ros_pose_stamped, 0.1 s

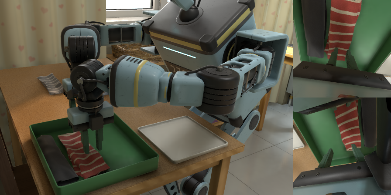R 570 14 92, -1 1 -100, 99 -12 -1, 59. L 606 128 54, -2 1 -100, -99 11 2, 26. Base. Camera 925 745 506, -58 -71 -40, -79 61 5
right_pose: {position: {x: 0.5696, y: 0.0137, z: 0.0918}, orientation: {x: -0.748, y: -0.664, z: 0.003, w: 0.006}}
right_gripper: {position: 0.0587}
left_pose: {position: {x: 0.6064, y: 0.1278, z: 0.0544}, orientation: {x: 0.666, y: -0.746, z: -0.011, w: 0.004}}
left_gripper: {position: 0.0262}
base: {forward: 0.0000, left: 0.0000, turn_left: 0.000}

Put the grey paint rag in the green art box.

right_pose: {position: {x: 0.5695, y: 0.0138, z: 0.0918}, orientation: {x: -0.748, y: -0.664, z: 0.003, w: 0.006}}
left_pose: {position: {x: 0.5954, y: 0.1336, z: 0.0714}, orientation: {x: 0.666, y: -0.746, z: -0.008, w: 0.002}}
left_gripper: {position: 0.0362}
base: {forward: -0.0001, left: -0.0001, turn_left: 0.000}
